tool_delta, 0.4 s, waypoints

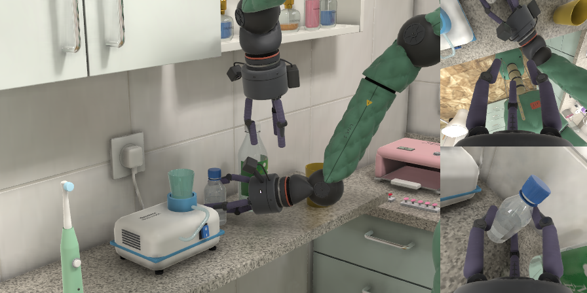R -22 483 1358, -94 19 28, -4 -88 48, 63. L 92 313 1242, 11 98 18, 44 -21 87, 52. Camera 1463, 0 26 97, 100 2 0

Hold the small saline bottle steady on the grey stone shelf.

R502502493501501500491 L500500500500500500500
